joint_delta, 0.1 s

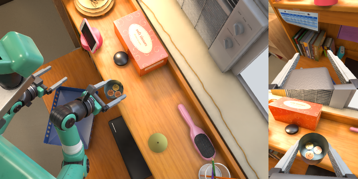R joints -38 16 137 138 105 22, 395 -89 628, 81 -19 -56, -23 -97 0, 70. L joints 0 -26 136 0 -53 0, 336 200 484, 84 0 -54, 0 -100 0, 80. Torso joints 619. Base. Camera 193 -313 1550, 25 17 -95, 57 -82 0

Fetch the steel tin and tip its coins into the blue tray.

R500500500500500499490 L499500500500500500500 B477548500
